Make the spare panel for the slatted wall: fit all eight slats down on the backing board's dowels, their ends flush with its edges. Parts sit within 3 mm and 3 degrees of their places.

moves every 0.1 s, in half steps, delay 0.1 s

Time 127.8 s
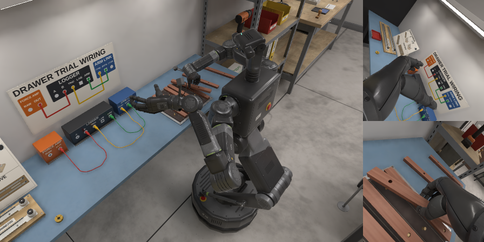C545 R512778615495600503540499591022t515528625i521565626m504565626r487564622l472561609e574713624 L459671463442514581580491559096t515512623i521394624m504394625r487393622l472396602e539710387

R487506482500536500500e456482471
R487508482500528500500e460486471
R485512481498516500500e468494475
R488510486498508500500e479500482
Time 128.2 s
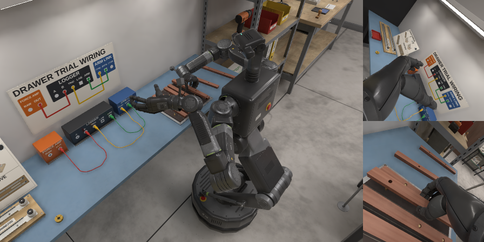C545 R509780610496600505560499580022t515528625i521565626m504565626r487564622l472561609e564709618 L459671463442514581580491559096t515512623i521394624m504394625r487393622l472396602e539710387

R495506493
hold
hold
hold
hold
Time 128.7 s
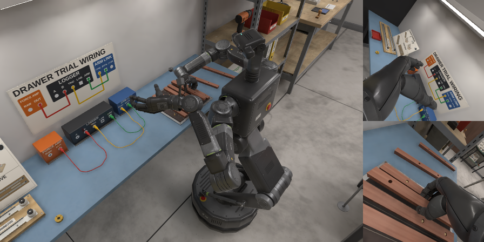C545 R508781609496600504562499578022t515528625i521565626m504565626r487564622l472561609e561709615 L459671463443514581580491559096t515512623i521394624m504394625r487393622l472396602e539710387

hold
R504500503
hold
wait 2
R499502504502500502500t497522493i500488496
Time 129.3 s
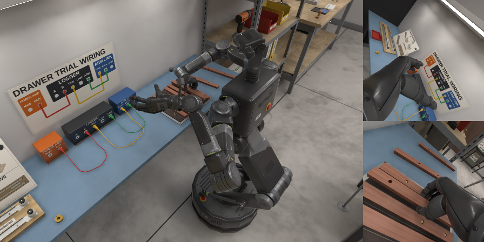C545 R508781609496600504562499578022t515528625i521565626m504565626r487564622l472561609e562709616 L459671463443514581580491559096t515512623i521394624m504394625r487393622l472396602e539710387

R497504504503498505500
R499506504504498503500
R502506502
R500508502
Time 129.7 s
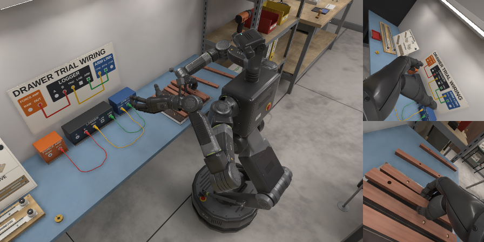C545 R508782609494600506561499579022t514528625i521564625m504565626r487564622l472561609e562710616 L459671463443514581580491559096t515512623i521394624m504394625r487393622l472396602e539710387

R500508502
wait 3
R500502502t500522493
R500498502500500500500 L499498504
R500496502500504502500
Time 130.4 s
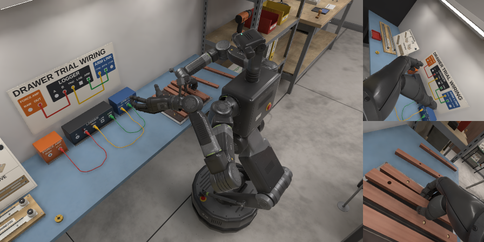C545 R508782609494600506561498579022t514528625i521564625m504565626r487564622l472561609e562710616 L459671463443514581580491559096t515512623i521394624m504394625r487393622l472396602e539710387

R500496502500508502500
R502500502
R502504502
R502506502
